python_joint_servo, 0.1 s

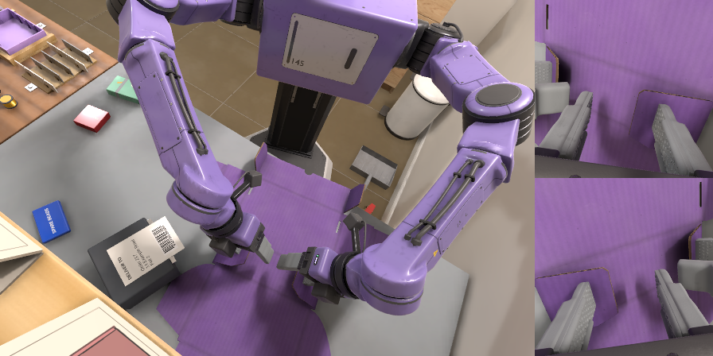R joints 118 21 52 74 -17 -64 56, 611 -50 54, 7 45 -89, 15 88 46, 60. L joints 111 13 53 55 -3 -82 37, 626 45 53, -8 -46 -89, 14 87 -46, 60. Torso joints 590. Base. Camera 748 -55 618, -47 -1 -88, -23 97 12
right.servo_j([2.051, 0.374, 0.907, 1.291, -0.302, -1.118, 0.978])
right.gripper.move(0.060)
left.servo_j([1.938, 0.228, 0.918, 0.954, -0.049, -1.440, 0.652])
left.gripper.move(0.060)
torso.move(0.590)
base.move(0.000, 0.000, 0.000)

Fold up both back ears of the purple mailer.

right.servo_j([2.018, 0.417, 0.917, 1.323, -0.325, -1.056, 0.928])
left.servo_j([1.907, 0.250, 0.923, 0.960, -0.051, -1.407, 0.608])
